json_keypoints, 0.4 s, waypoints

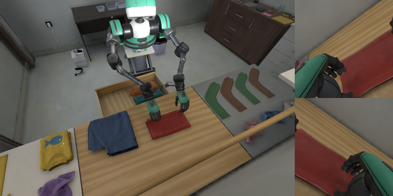R 749 -93 880, 12 9 -99, 99 5 12, 50, tips 15 15 124, 21 79 125, 4 79 125, -12 80 122, -28 82 109. L 740 86 879, 13 -9 -99, -99 -5 -12, 51, tips 15 -14 125, 21 -79 125, 4 -80 126, -13 -79 122, -28 -82 110. Base. Camera 1200 -318 1738, -57 20 -80, 31 95 1
{"right": {"points": [734.4, -104.5, 998.7, 714.0, -95.2, 875.8, 783.1, -91.4, 884.3], "thumb": [14.5, 14.5, 124.0], "index": [20.7, 79.0, 125.1], "middle": [4.3, 79.5, 124.8], "ring": [-12.2, 79.7, 121.5], "little": [-27.8, 81.5, 109.5]}, "left": {"points": [724.4, 96.8, 997.5, 704.8, 84.1, 874.6, 774.7, 87.8, 883.3], "thumb": [14.5, -14.0, 124.7], "index": [20.8, -79.3, 125.3], "middle": [4.0, -79.7, 125.7], "ring": [-12.7, -79.4, 121.9], "little": [-27.7, -81.9, 109.5]}, "base": [0.0, 0.0, 0.000]}

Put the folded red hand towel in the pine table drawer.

{"right": {"points": [731.1, -112.8, 940.3, 711.8, -103.5, 816.7, 784.2, -99.4, 827.4], "thumb": [14.5, 12.5, 124.0], "index": [20.7, 81.0, 125.1], "middle": [4.3, 81.5, 124.8], "ring": [-12.2, 81.7, 121.5], "little": [-27.8, 83.5, 109.5]}, "left": {"points": [721.8, 90.1, 940.0, 702.8, 77.7, 816.4, 776.0, 81.5, 827.0], "thumb": [14.5, -12.0, 124.7], "index": [20.8, -81.3, 125.3], "middle": [4.0, -81.7, 125.7], "ring": [-12.7, -81.4, 121.9], "little": [-27.8, -83.9, 109.5]}, "base": [-0.2, -0.1, 0.000]}
